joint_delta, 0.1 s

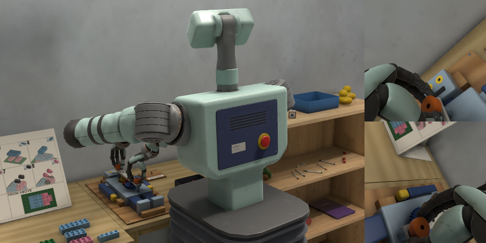R joints 81 17 -88 102 62 -86 112, 394 112 98, 0 0 -100, 90 43 0, 30, tips 12 18 104, 20 60 105, 6 60 106. L joints 71 40 -75 91 63 -83 104, 560 101 99, -1 0 -100, -100 -8 1, 19, tips 14 -23 105, 20 -54 105, 5 -55 105. Torso joints 303. Base. Camera -1023 862 754, 80 -54 -27, -56 -83 -2

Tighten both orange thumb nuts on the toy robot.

R512559487500484748158503t500498500i500501500m500502500 L497558491501518731151485t500484495i499506498m500508497 T499 B500500500
